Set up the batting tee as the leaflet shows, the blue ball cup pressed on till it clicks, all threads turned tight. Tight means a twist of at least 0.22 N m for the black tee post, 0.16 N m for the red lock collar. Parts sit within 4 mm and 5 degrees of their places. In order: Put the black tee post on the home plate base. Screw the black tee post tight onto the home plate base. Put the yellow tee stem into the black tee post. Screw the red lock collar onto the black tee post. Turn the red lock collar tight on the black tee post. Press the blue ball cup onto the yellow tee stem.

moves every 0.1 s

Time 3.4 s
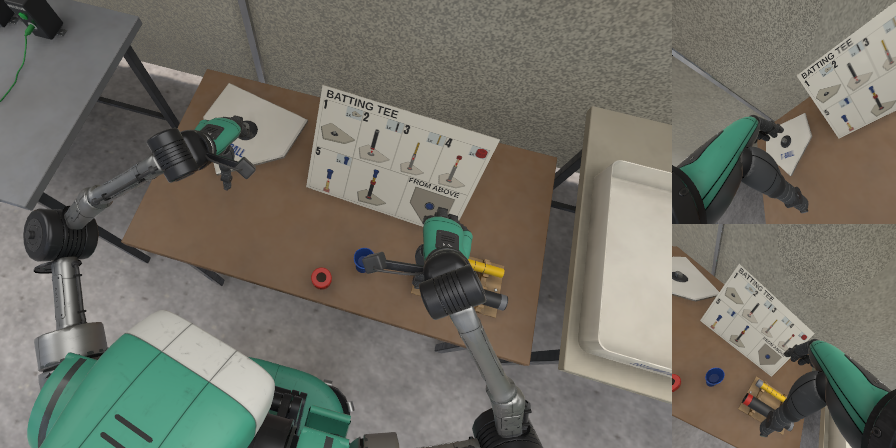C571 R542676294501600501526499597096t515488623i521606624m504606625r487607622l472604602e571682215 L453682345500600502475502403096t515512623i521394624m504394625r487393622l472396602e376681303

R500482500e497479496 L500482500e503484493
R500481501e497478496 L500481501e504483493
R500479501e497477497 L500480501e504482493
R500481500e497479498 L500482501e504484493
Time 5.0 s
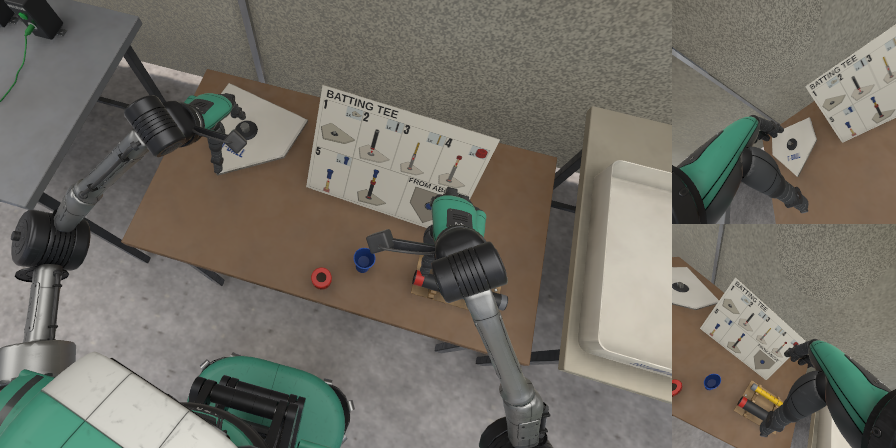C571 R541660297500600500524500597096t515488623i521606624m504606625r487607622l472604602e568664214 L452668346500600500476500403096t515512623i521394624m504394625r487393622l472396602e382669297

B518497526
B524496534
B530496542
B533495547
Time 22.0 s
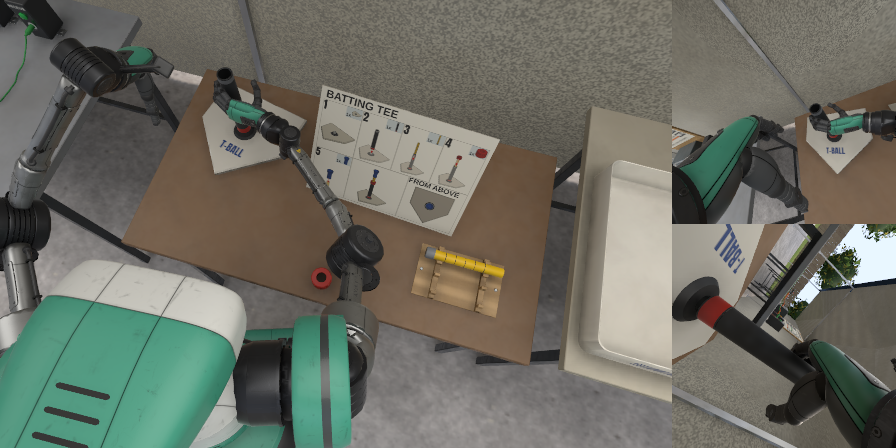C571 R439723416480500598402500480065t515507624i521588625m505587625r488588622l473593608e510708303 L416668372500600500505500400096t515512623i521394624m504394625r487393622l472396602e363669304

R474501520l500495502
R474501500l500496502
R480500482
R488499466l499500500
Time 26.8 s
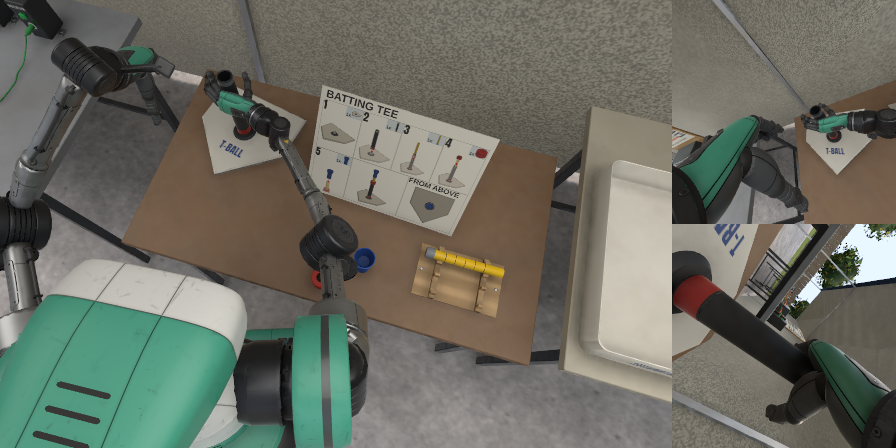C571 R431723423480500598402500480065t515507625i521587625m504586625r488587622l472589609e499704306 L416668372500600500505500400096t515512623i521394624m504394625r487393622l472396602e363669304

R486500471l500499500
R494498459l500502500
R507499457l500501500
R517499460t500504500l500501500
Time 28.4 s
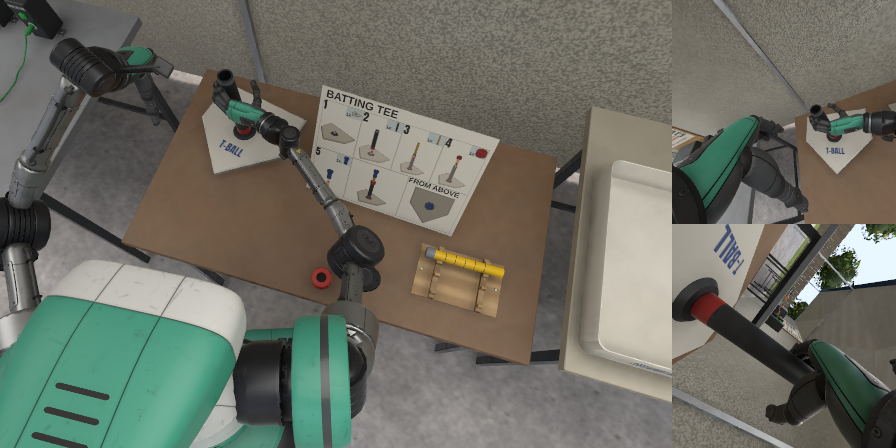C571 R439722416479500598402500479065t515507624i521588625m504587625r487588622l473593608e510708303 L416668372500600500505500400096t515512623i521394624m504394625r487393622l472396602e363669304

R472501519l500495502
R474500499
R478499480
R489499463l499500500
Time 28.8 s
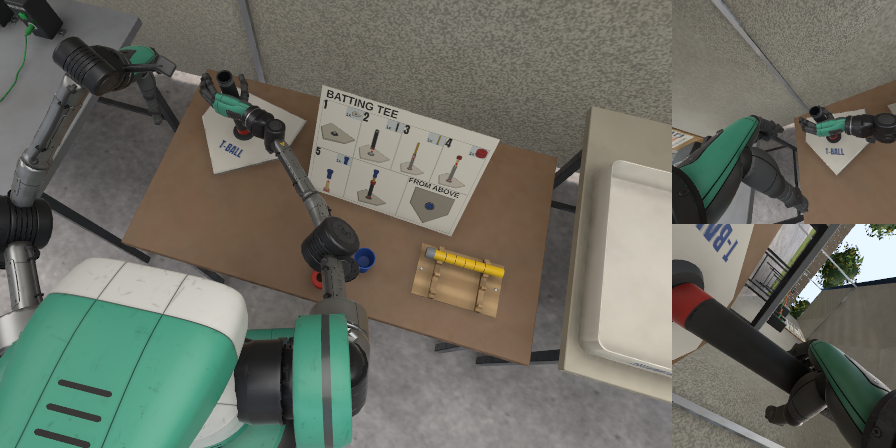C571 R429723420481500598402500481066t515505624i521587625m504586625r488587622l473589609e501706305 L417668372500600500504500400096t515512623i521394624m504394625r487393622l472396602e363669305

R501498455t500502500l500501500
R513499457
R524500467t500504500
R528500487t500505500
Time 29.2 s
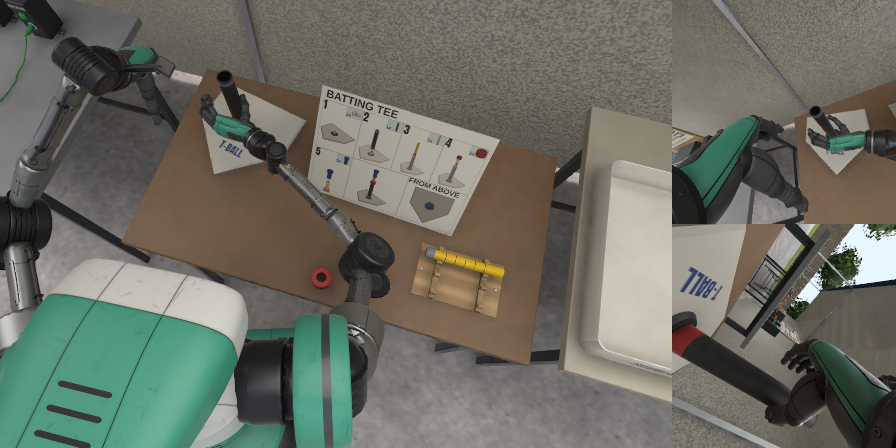C571 R434723404480501598402500480065t515506624i521587625m504586625r488587622l473589609e521712298 L416668372500600500505500400096t515512623i521394624m504394625r487393622l472396602e363669304

R528500508t500501500
R517500527
R505500540
R493500544
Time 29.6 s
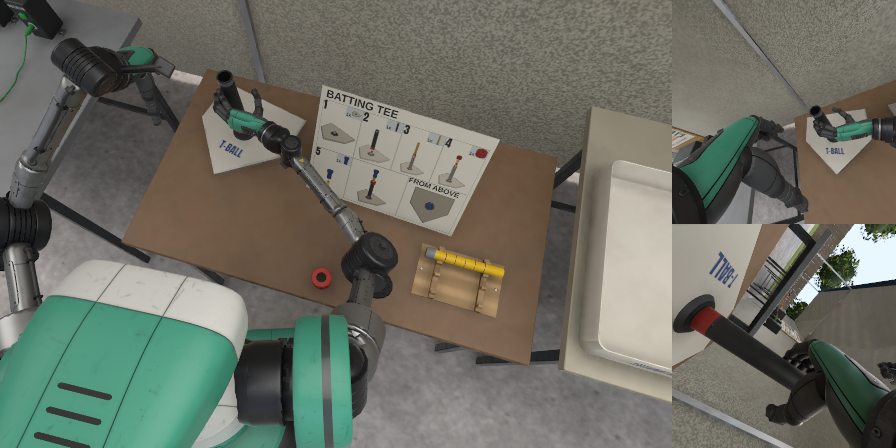C571 R440722412479500598402500479067t515507624i521589625m504589625r487590621l473591609e518710300 L416668372500600500505500400096t515512623i521394624m504394625r487393622l472396602e363669304

R483501540m501497500
R485501516
R495500486m500501500l500495502
R503500466m500501500l499496501
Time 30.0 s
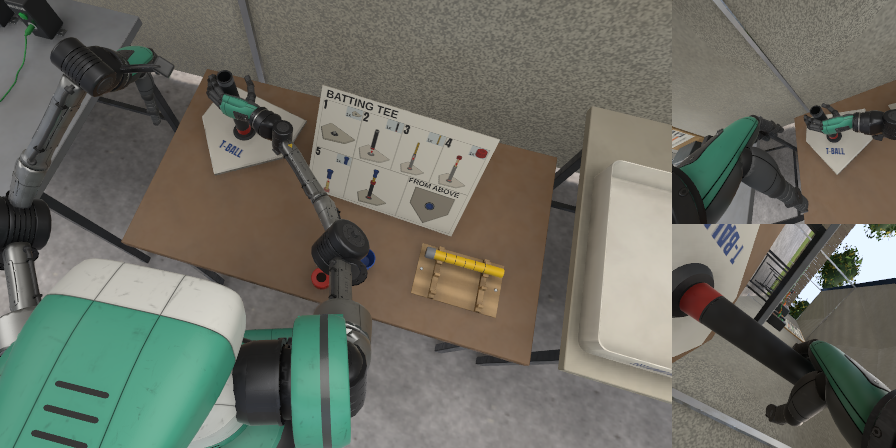C571 R435723420480500598402500480064t515507624i521587625m504586625r488587622l473591609e508708303 L416668372500600500505500400096t515512623i521394624m504394625r487393622l472396602e363669304

R502499462
R500499476l500501500
R499500491l499504499
hold
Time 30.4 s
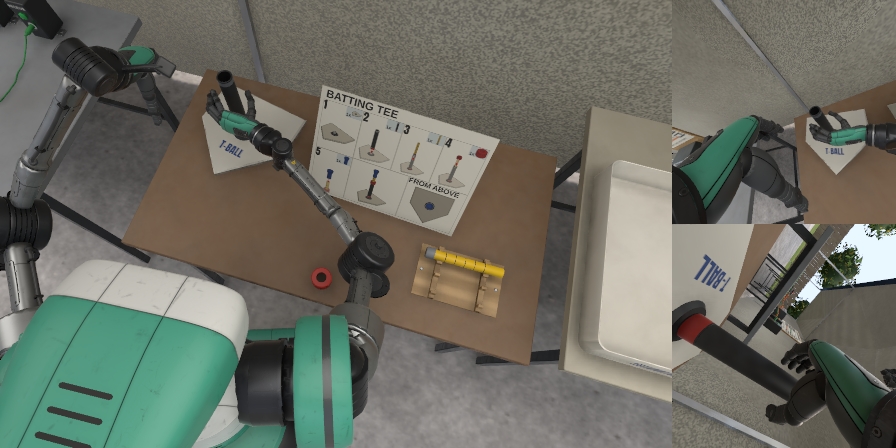C571 R436723408481501598402500481065t515507624i521587625m504587625r488587622l473587610e519711299 L416668372500600500505500400096t515512623i521394624m504394625r487393622l472396602e363669304

Rl500502499
Rt500504500i500496500m500497500r500497500l500499500
R500500500t500510500i500490500m500491500r500491500l500493500
Rt500513500i500487500m500488500r500488500l500488500
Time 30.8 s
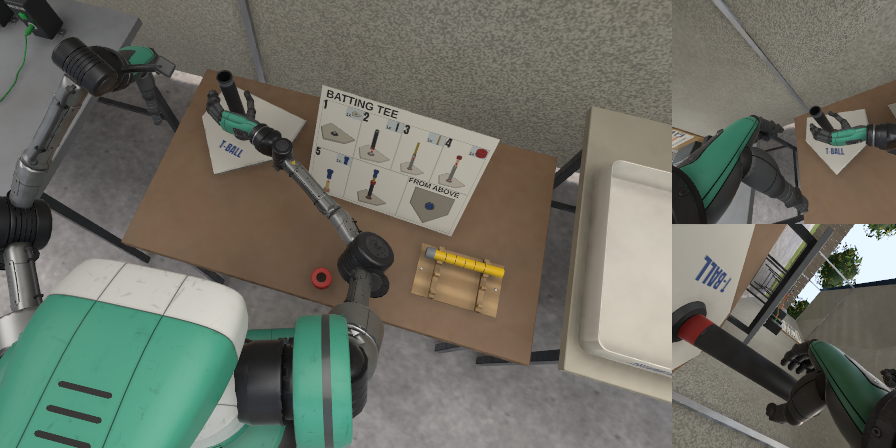C571 R436723408481501598402500481058t515511624i521583625m504584625r488584622l473587609e518712299 L416668372500600500505500400096t515512623i521394624m504394625r487393622l472396602e363669304

Rt500512500i500488500m500488500r500488500l500489500
R500500500t500510500i500488500m500488500r500488500l500490500
Rt500509500i500489500m500488500r500488500l500489500
R500500500500501500500t500497500i500501500m500495500r500495500l500490500
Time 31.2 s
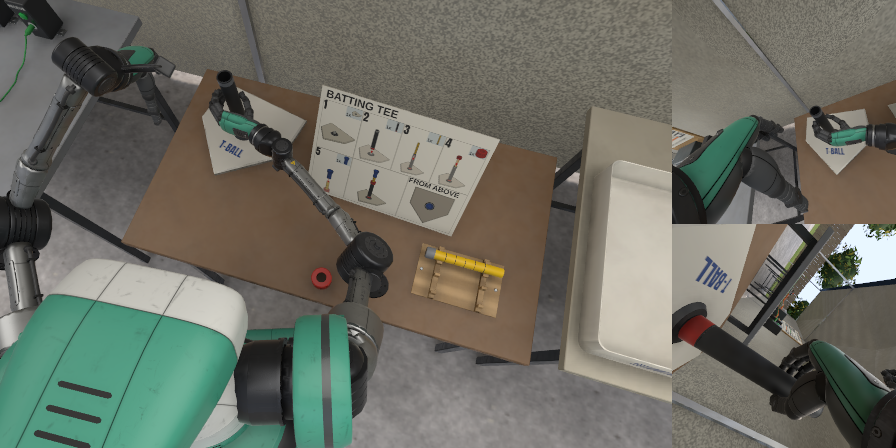C571 R435723408480501598402500480034t515521624i521571625m504571625r487571622l473574610e518712299 L416668372500600500505500400096t515512623i521394624m504394625r487393622l472396602e363669304

R500500500500504500500t501509498i499496499m500499499r500498499l500496500
R500500500500508500500t502527492i499489496m500496497r500496499
R499500500500513500500t504542483i499479493m500491496r501495498
R498500500500516500500t505542482i499478492m500489496r501494498
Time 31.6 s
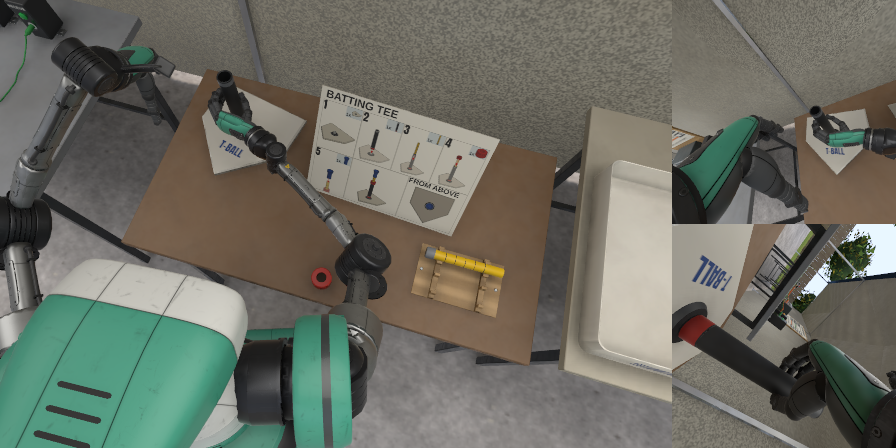C571 R435723408491500600400500491032t515523624i521569625m504570625r487570622l473568610e517713298 L416668372500600500505500400096t515512623i521394624m504394625r487393622l472396602e363669304

R497500500500516501500t505542482i499476492m500487496r501493498l500498500e483513493
R497500499500515501500i500475492r500494499
R498500499499514500500i500476492r500495499
R499500499499514500500t505543481e479510493
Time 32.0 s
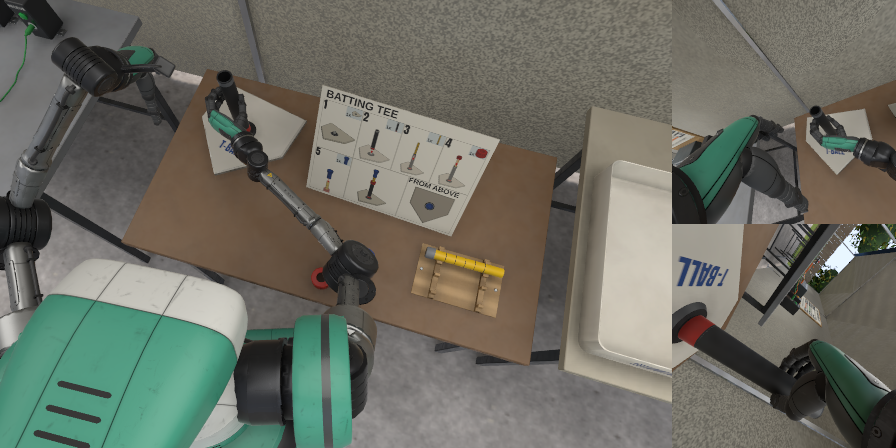C571 R435723409510500600400500510031t515523624i521568625m503569625r487569621l473566610e510717296 L416668372500600500505500400096t515512623i521394624m504394625r487393622l472396602e363669304

R499500499500514500500l500497499
R498500499500513501500
R499500499500509501500
R500500499500506501500
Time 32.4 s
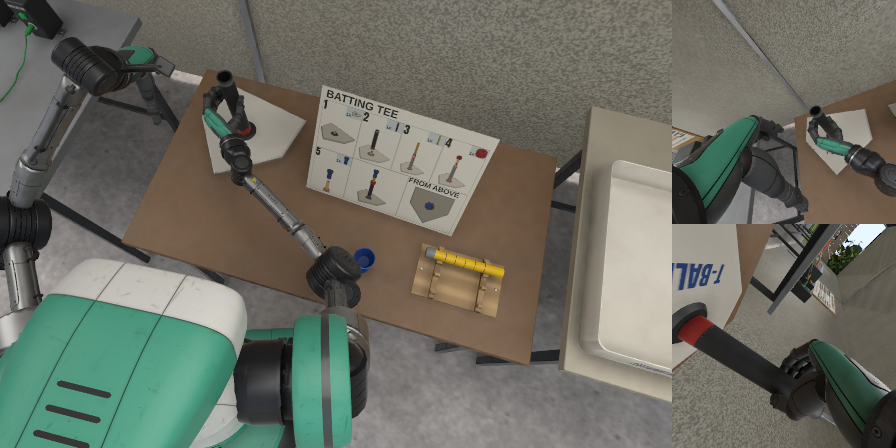C571 R435723409528500596404500528031t515523624i520568625m503569625r487569621l473565609e502720294 L416668372500600500505500400096t515512623i521394624m504394625r487393622l472396602e363669304

R500500499500506501500
R500500499500506501500
R500500499500505500500
R500500499500505500500
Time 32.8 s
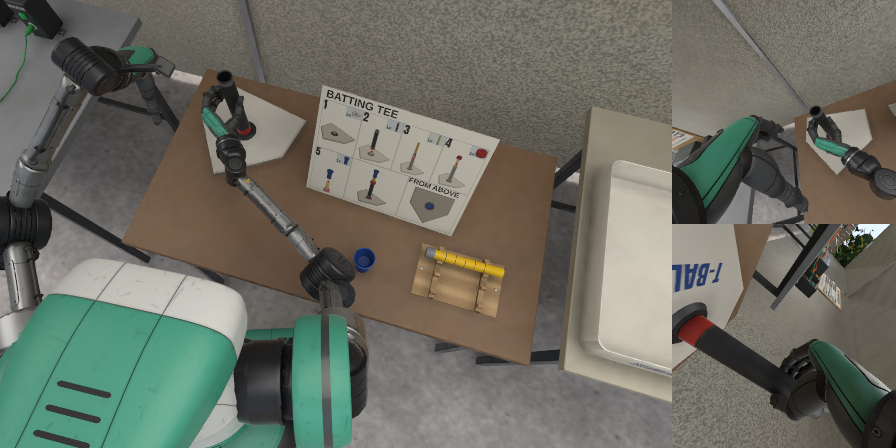C571 R435723409534500594406500534031t515523624i520568625m503569625r487569621l472565609e498721293 L416668372500600500505500400096t515512623i521394624m504394625r487393622l472396602e363669304

R500499499500505501500
R500499499499505501500
R500500499500505501500
R500500499500506501500
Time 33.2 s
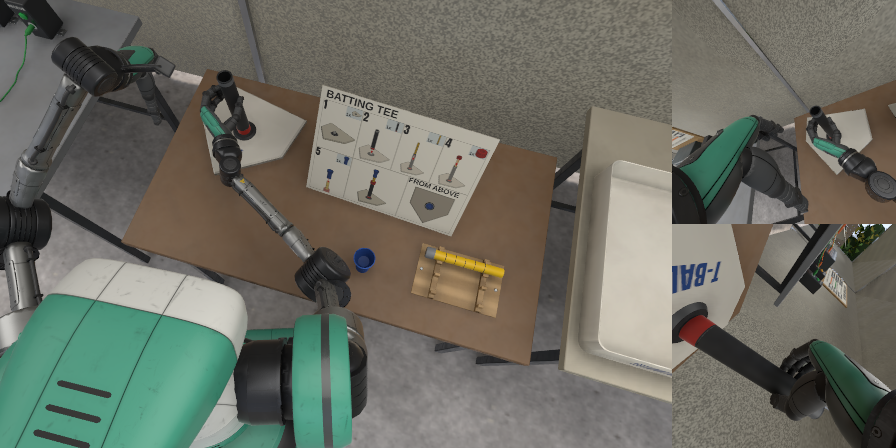C571 R435723409539500592408500539031t515523624i520568625m503569624r487569621l473565609e495721293 L416668372500600500505500400096t515512623i521394624m504394625r487393622l472396602e363669304

R500500499500506501500e492497502
R500500499500506501500t505544480m501489497l499499500
R499500499500509501500e490492506
R499499499499511501500
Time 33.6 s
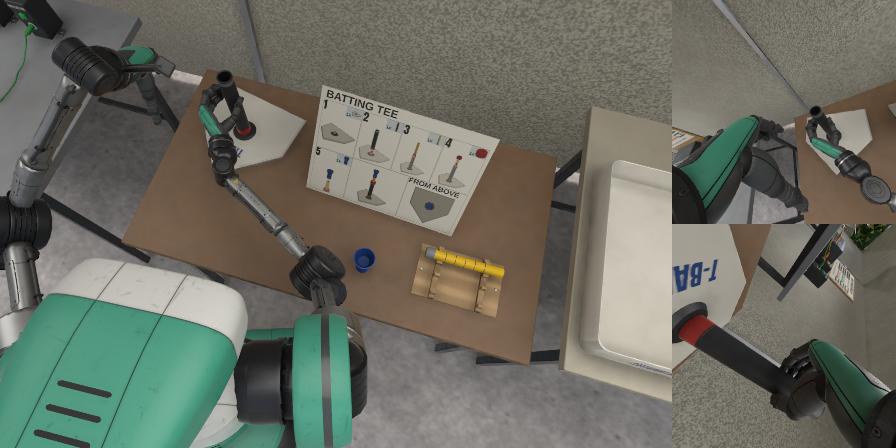C571 R435723409544500590410500544030t514523624i520568625m504568624r487569621l472565609e493719294 L416668372500600500505500400096t515512623i521394624m504394625r487393622l472396602e363669304

R499499499500509501500
hold
hold
Rt505543481i500479493l500500501e500497502
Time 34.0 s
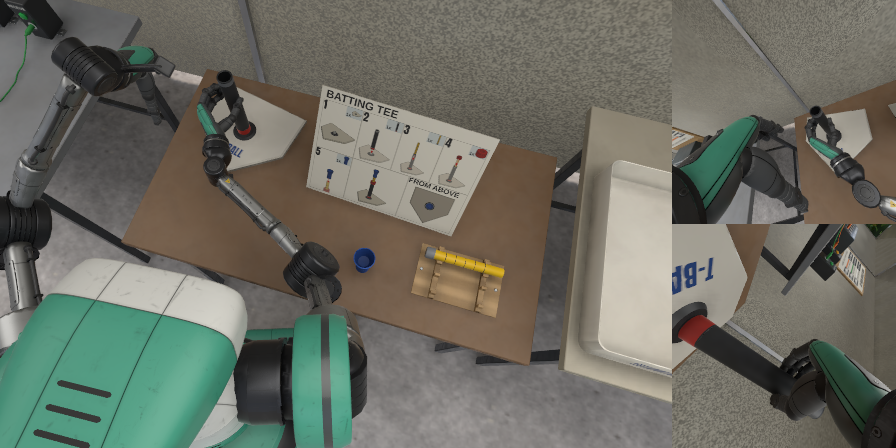C571 R435723409551500586414500551031t515522624i520568625m504568624r487569621l472565609e490717295 L416668372500600500505500400096t515512623i521394624m504394625r487393622l472396602e363669304

R500498499t502522494i500490498m500495499r500498500l500500501
Rt500500499i500499500m500499500r500499500l500500499
R500498499t500499500i500501500m500501500r500501500l500501499e501497503
R501498499t500499500i500501500m500502500r500502500l500502499e501497503
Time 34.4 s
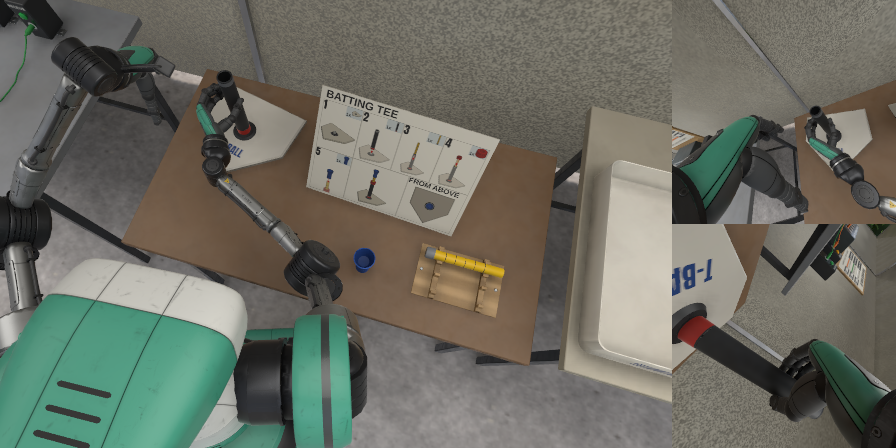C571 R434723409552500585415500552034t515520624i520569625m504570625r487570621l472565608e490716296 L416668372500600500505500400096t515512623i521394624m504394625r487393622l472396602e363669304

Rt500499500i500502500m500502500r500503500l500503500
Rt500498500i500503500m500503500r500503500l499504500
R500499500500500500500t500493500i500509500m500508500r500508500l499512501
R500499500t500496500i500510500m500509500r500506500l500511501
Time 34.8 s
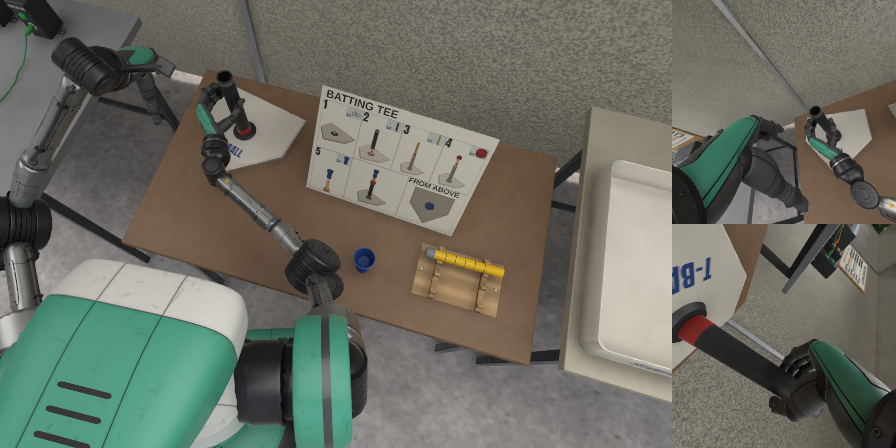C571 R435722409553500585415499553041t515518625i520574625m504574625r487574622l472571609e491716297 L416668372500600500505500400096t515512623i521394624m504394625r487393622l472396602e363669304

Rt500498500i500505500m500505500r500503500
R499499498t500499500i501502500m500502500r500502500l501505500 L500500498t500498501i500502501m500503500r500503500l500502501
R493499487500501500500t500496500i501503500m500503500r500505500l500506500e503501500 L502503492500502498500t500492501i500508501m500508500r500508500l500506503
R489499474499502502500i500502500e507502500 L504506484501504496500t500489501i500511501m500512500r500512500l500508504
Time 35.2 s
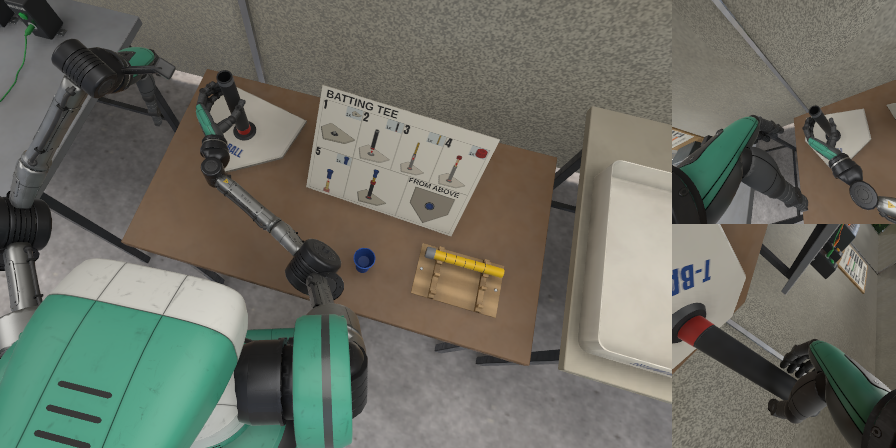C571 R434722407553500585415500553051t515514625i521580625m504580625r487580622l472582609e491716297 L417669371501600500503500400096t515509624i521397625m504397625r488397622l472398604e362670304

R498502462494505506500i500502500m500502500e514509495 L505508476501506494500t500488500i500513500m500512500r500512500
R512505454490509511500l500501500e518518486 L506508470502508493500t500495501i500501500m500501500r500506500l500505502
R530507455487512515500 L505507472501507495500t500480501i500509501m500505500r500505500l501505502
R543507460486514518500 L504504478501505497500t500497500i500503500m500504500
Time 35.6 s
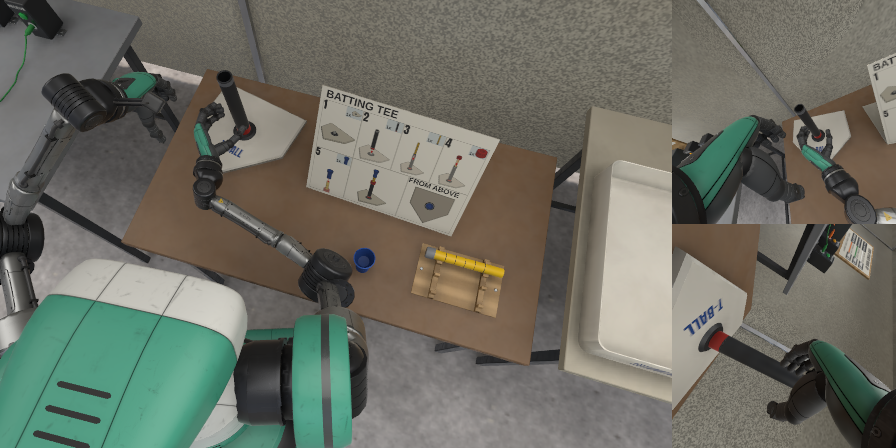C571 R436724391559515580420496560056t515511625i521582625m504582625r487583621l472585609e498722292 L419672361509600502495503400078t515499625i521406626m504405625r488407622l472405607e355677300

R552508465485515518500 L502502488t500486499i500508500
R555508468486515517500e528515480 L501501496t500506499i500497499m500501500l500501501
R556507470487515517500e530511482 Li500498500m500501500l500501501
R556506471488516516500
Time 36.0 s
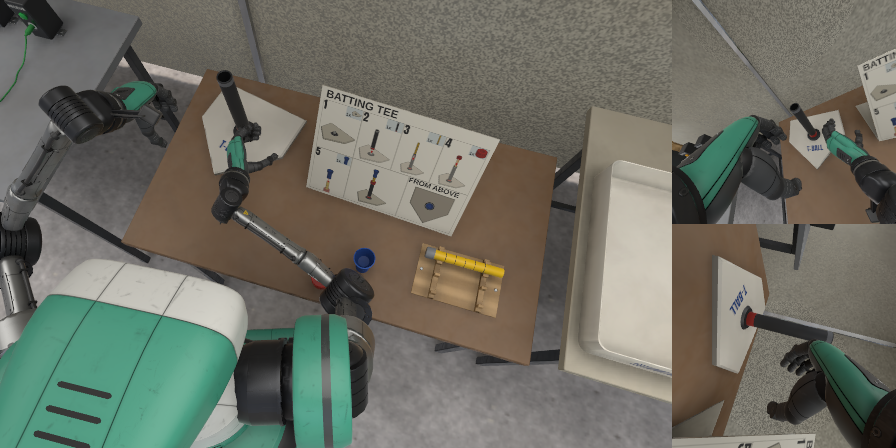C571 R460729375565549559437490577056t515511625i521582625m504582625r487583621l472585609e511729282 L420673357511599502492503400067t515492625i521410625m504410625r488410622l473408608e354678299

R557506471489516515500
R558506472489515515500
R559506473490515514500 Lt500501500
R559505473490515514500
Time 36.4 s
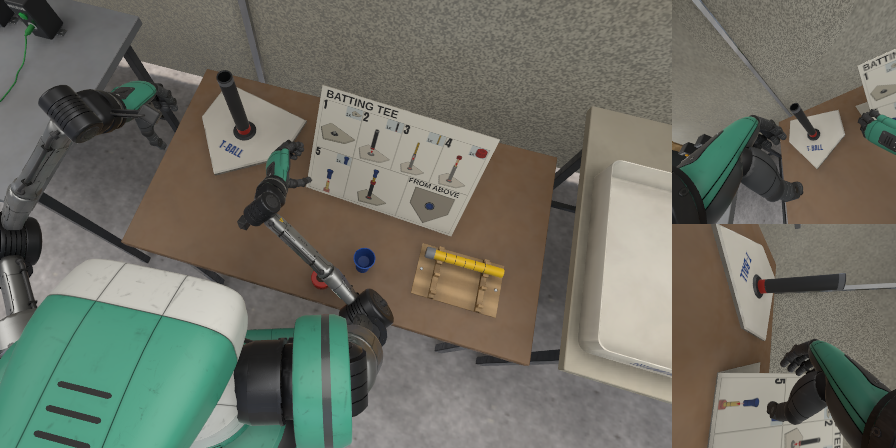C571 R483732362562570537457491590056t515511625i521582625m504582625r487583621l472585609e521733271 L420672357511599502492503400070t515495624i521410626m504411625r488410622l473410609e354678299

R559505473491515513500
R560505473492514513500
R560505473493514513500
R561505473493514512500
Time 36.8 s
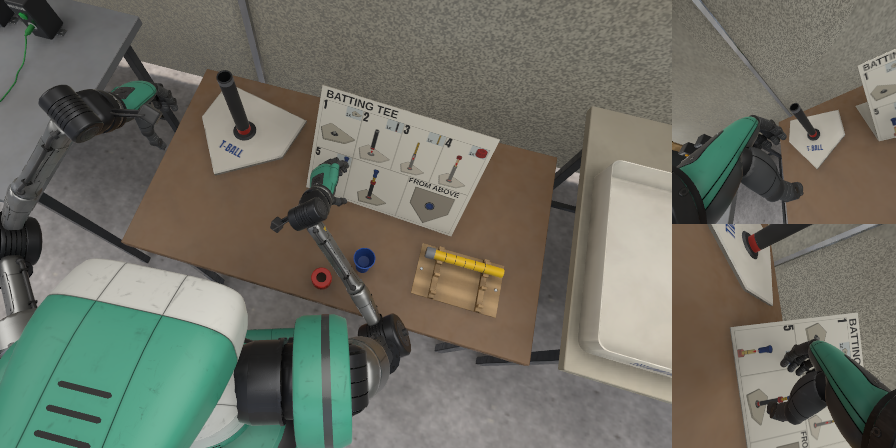C571 R507735350551584517476495597056t515511625i521582625m504582625r487583621l472585609e531735258 L420672357511599502492503400070t515495624i521410626m504411625r488410622l473410609e354678299

R561505473493513512500e524495468
R560504473494513512500e524493468
R560504473495513511500
R560504472496513511500
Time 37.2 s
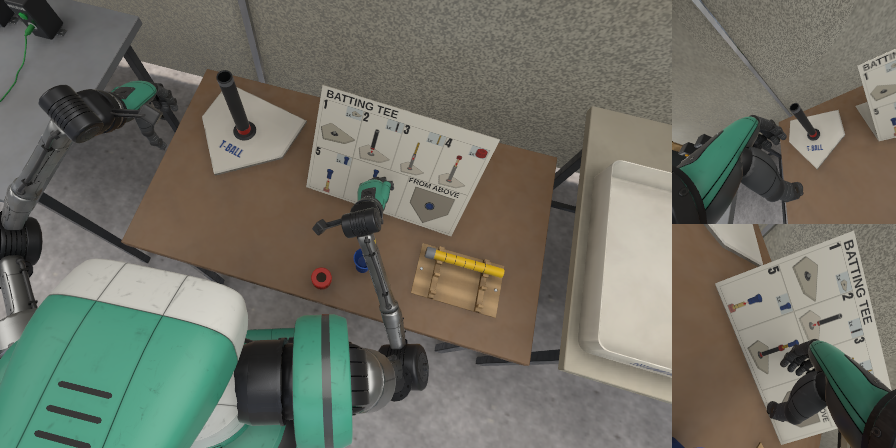C571 R529737339539592503493500600056t515511625i521582625m504582625r487583621l472585609e539733244 L420672357511599502492503400070t515495624i521410626m504411625r488410622l473410609e354678299

R560504472496512511500
R559505472497511511500
R559505472497511510500
R560505472498511510500
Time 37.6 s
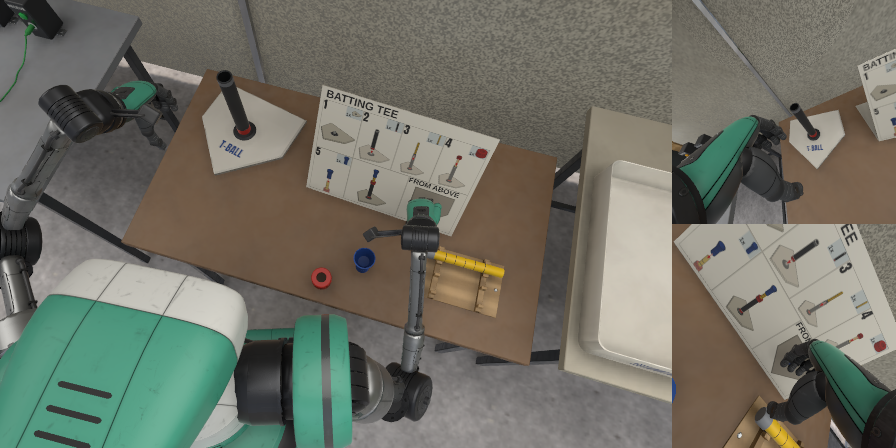C571 R553739327523597493509505599056t515511625i521582625m504582625r487583621l472585609e539732233 L420672357511599502492503400070t515495625i521410626m504411625r488410622l473410609e354678299

R560506472499510510500
R559507472499510510500
R557509472500509509500
R553510473501508508500
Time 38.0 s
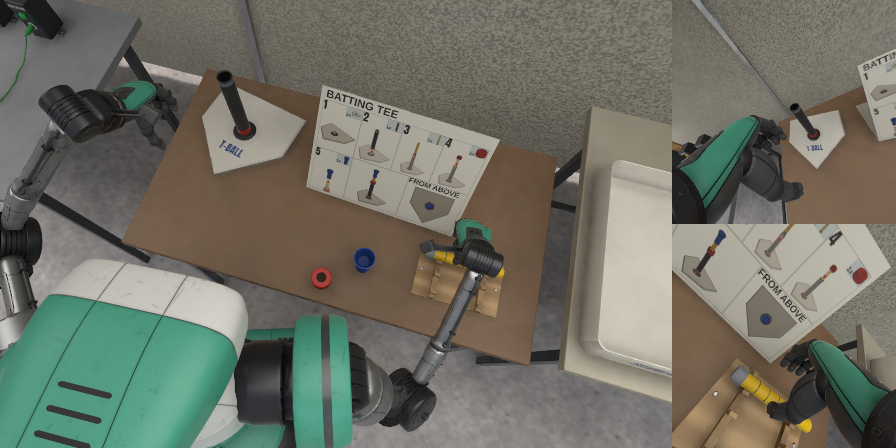C571 R580743313505599489523509597056t515511625i521582625m504582625r487583621l472585609e540731230 L420672357511599502492503400070t515495624i521410626m504411625r488410622l473410609e354678299

R541513479501506506500
R527514486501504504500
R514509493
R504503497
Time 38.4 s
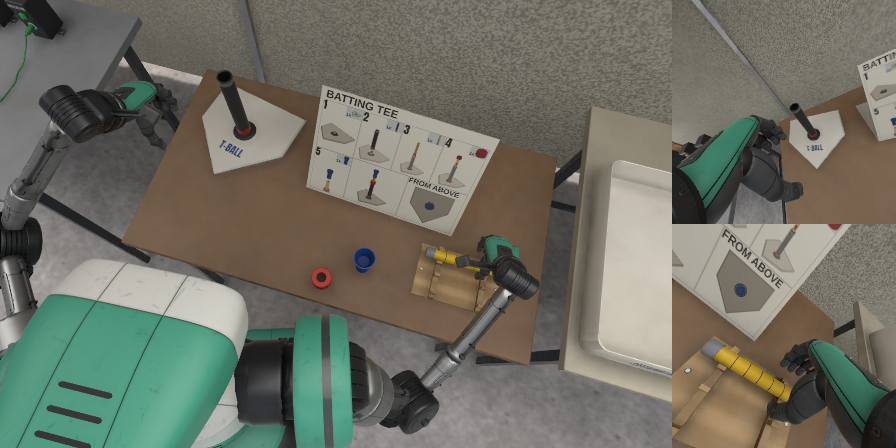C571 R592748307497600491529510595056t515511625i521582625m504582625r487583621l472585609e541731229 L420672357511599502492503400070t515495624i521410626m504411625r488410622l473410609e354678299

hold
R499500500
R500501500t500503500i500497500m500497500r500497500l500498500
R500506501t500505500i500495500m500495500r500495500l500496500
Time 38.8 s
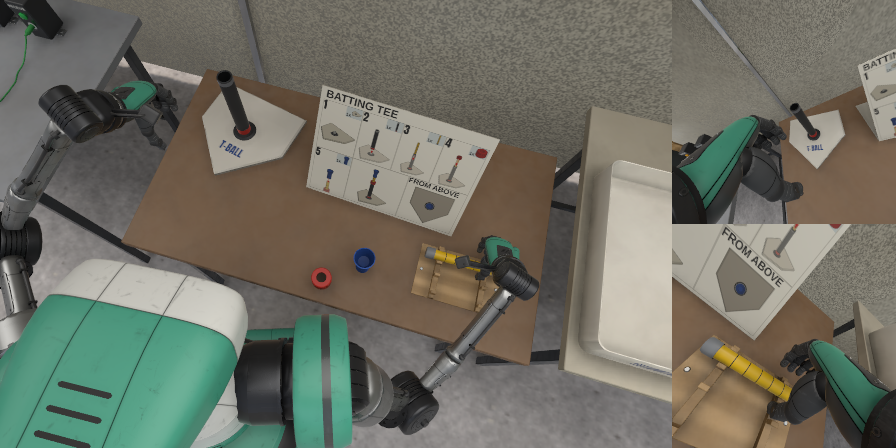C571 R592748307497600491529510595055t515511625i521582625m504582625r487583622l472584609e540731229 L420672357511599502492503400070t515495625i521410626m504411625r488410622l473410609e354678299

R499511502i500495500
R499514502501500499500t500501500i500499500m501500500r500496500l500496500
R499514501t501512499i500494500m500497500
R500513500t500501500i500499500m500498500l500499500
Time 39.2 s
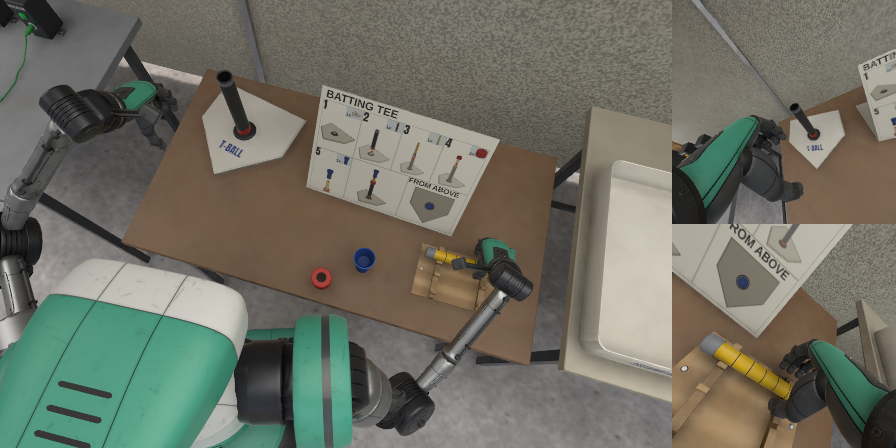C571 R592753307498600492529509595048t515515625i521578625m504578625r487578622l472580609e538732228 L420672357511599502492503400070t515495624i521410626m504411625r488410622l473410609e354678299

R500512500t501510499i500494500m500496500
R500508500t500496500i500502500m500500501
Rm500501500
Ri500503500m500501500
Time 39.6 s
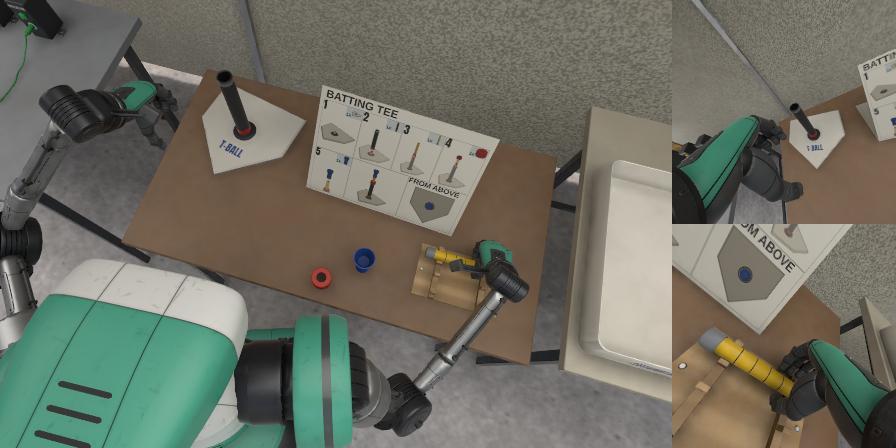C571 R592757307498600492529509595041t515520624i521575625m504576626r487577622l472579609e537732228 L420672357511599502492503400070t515495624i521410626m504411625r488410622l473410609e354678299

hold
Rt500503500i500497500m500497500r500497500l500498500
R500500499t500509500i500491500m500491500r500492500l500493500
R500501499t500512500i500488500m500488500r500488500l500489500
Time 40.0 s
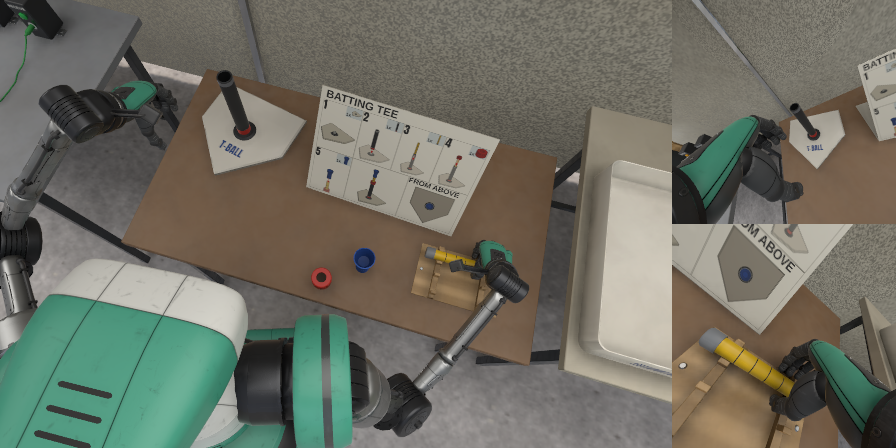C571 R592757307498600492529508595037t515521624i521573625m504573625r487574622l472577609e537732228 L420672357511599502492503400070t515495625i521410626m504411625r488410622l473410609e354678299

Rt500511500i500488500m500488500r500488500l500489500
Rt500510500i500489500m500490500r500501500l500489500
Rt500498500i500497500m500499500l500494500
Rt501509497i500496498m500498498r501495498l500495500
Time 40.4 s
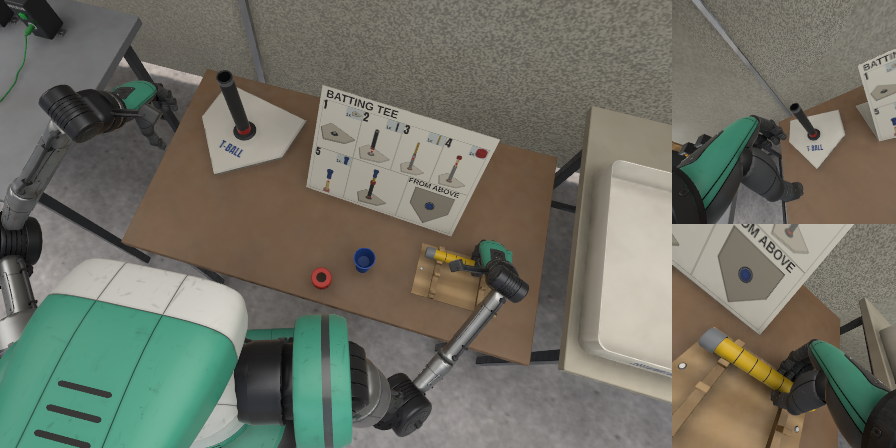C571 R592757307498600492528508596022t515527625i521563626m504563626r487573622l472563610e537732228 L420673357511599502492503400070t515495624i521410626m504411625r488410622l473410609e354678299

Rt502520492i499492496m500497497r501494498
R500498500t503529489i499487495m500494497
R499485500t502526490m500493497
R497470503500499499500t502524491i500485495m500491497l500497499
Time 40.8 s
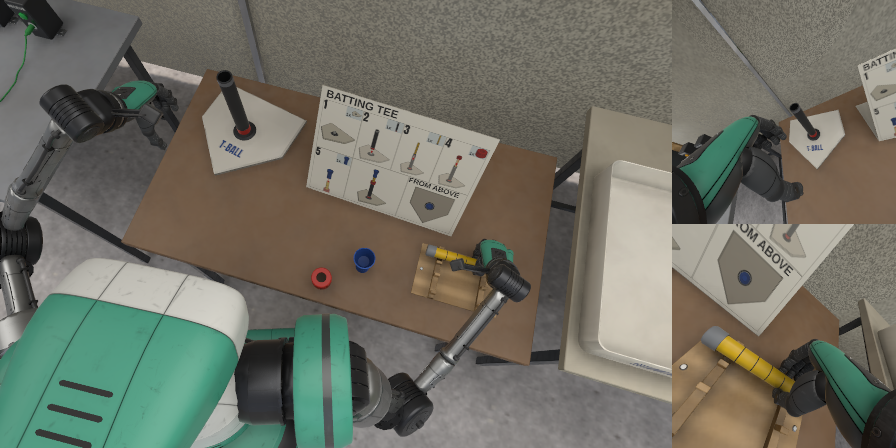C571 R592753307498600492528509596018t515531623i521564625m504564625r488568621l472562610e538732228 L420673357510599502492503400070t515495624i521410626m504411625r488410622l473410609e354678299

R484462512502493496500r500497499e506497507
R469461521504487492500m501491497r500499500
R458464528505483490500t502524491r500499500l501499500
R453468530506481489500
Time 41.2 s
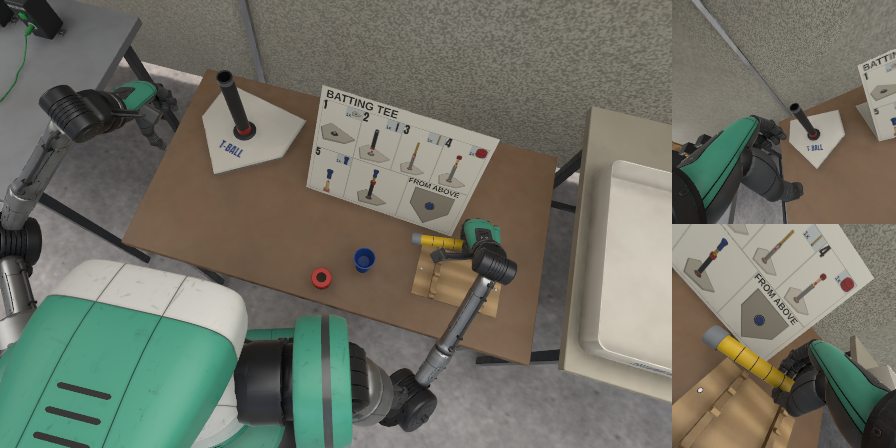C571 R579738317511599498510501600018t516531623i522564625m504564625r488566620l473560609e540731230 L420673357511599502492503400070t515495624i521410626m504411625r488410622l473410609e354678299

R451470531507481489500
R451471531508482489500
R451471532508482489500
R451472531509482490500
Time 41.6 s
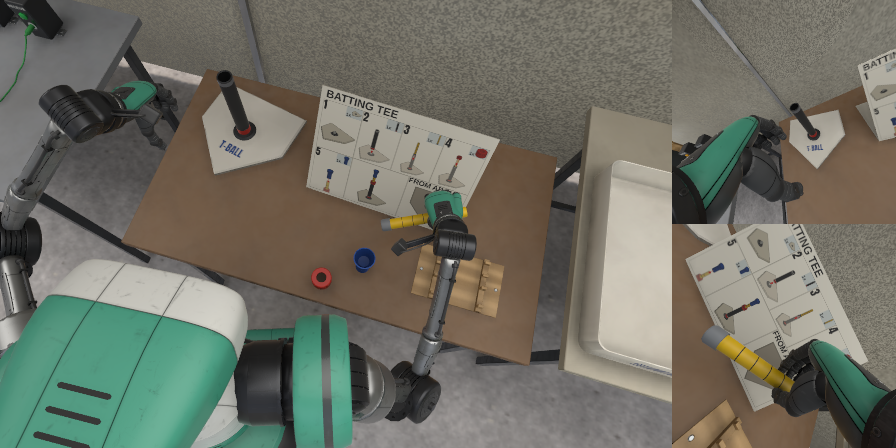C571 R559726331527595514482491598018t516531624i522564625m504564625r488566620l473560609e542730234 L420672357510599502492503400070t515495624i521410626m504411625r488410622l473410609e354678299

R451472531510482490500
R451473531510483490500
R451473531510484491500e507495526
R451473530510484491500e506495529
